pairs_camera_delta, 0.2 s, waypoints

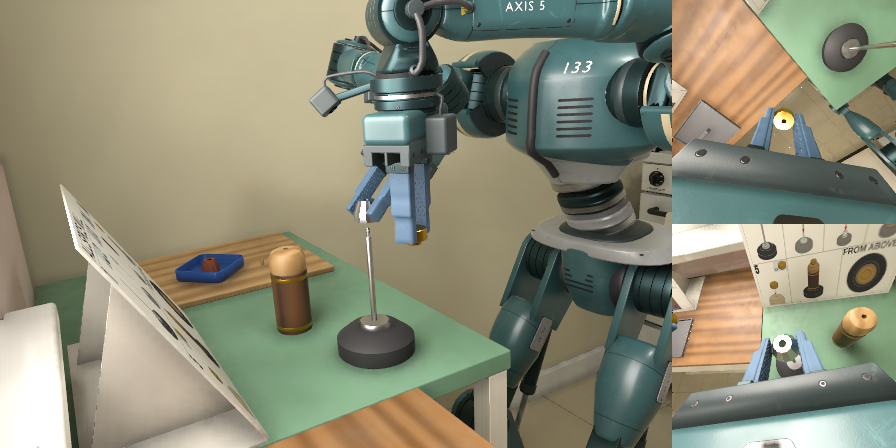R 41 -21 764, -54 81 -22, -57 -16 80, 34. L 79 3 582, 8 96 27, 49 -27 83, 26. Base. Camera 1247, -9 -96 -26

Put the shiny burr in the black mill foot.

R: position x=+0 y=+6 z=+0 rotation rx=-0.2 ry=-0.1 rz=+0.1 grip=-14 | L: position x=+0 y=-1 z=+0 rotation rx=-0.1 ry=+0.0 rz=+0.0 grip=-15 | base forward=+0 left=+0 turn_left=+0.0
